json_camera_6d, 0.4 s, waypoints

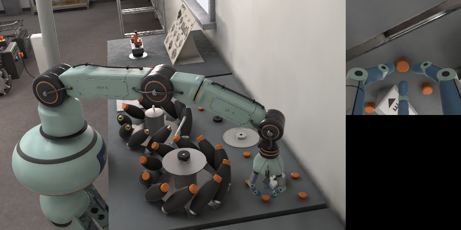R 302 245 1223, 6 86 51, -70 -33 64, 34, tips 0 -26 146, 21 12 146, -21 12 146. Base. Camera 895, -7 -86 -51
{"arm": {"position": [0.302, 0.245, 1.223], "rotation": [-0.715, 0.394, -0.578, -0.697, -0.331, 0.636], "gripper": 0.034, "thumb": [0.000, -0.026, 0.146], "index": [0.021, 0.012, 0.146], "middle": [-0.021, 0.012, 0.146]}, "base": [0.000, 0.000, 0.000]}

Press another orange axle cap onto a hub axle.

{"arm": {"position": [0.304, 0.268, 1.236], "rotation": [-0.708, 0.407, -0.577, -0.703, -0.325, 0.632], "gripper": 0.042, "thumb": [0.000, -0.029, 0.147], "index": [0.025, 0.015, 0.146], "middle": [-0.025, 0.015, 0.146]}, "base": [0.000, 0.000, 0.000]}
